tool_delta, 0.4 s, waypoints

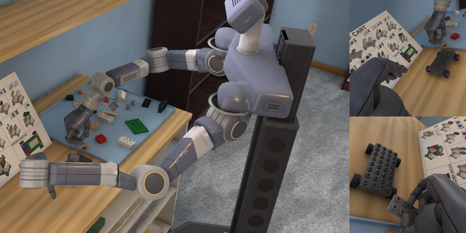R -240 1045 1418, -3 100 -2, -69 -3 -72, 7, tips 17 31 107, 18 62 108, 6 44 64, -10 42 57, -22 41 51. L -268 929 1068, 13 94 33, 45 24 -86, 96, tips 15 12 123, 21 -106 124, 4 -106 125, -13 -107 122, -28 -104 102. Base. Camera 1098, 6 53 84, 99 -11 0

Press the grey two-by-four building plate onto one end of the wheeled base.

R558527502500501470493t500506497i500496498m500500500r500500500l501499501 L500500500 B500500500
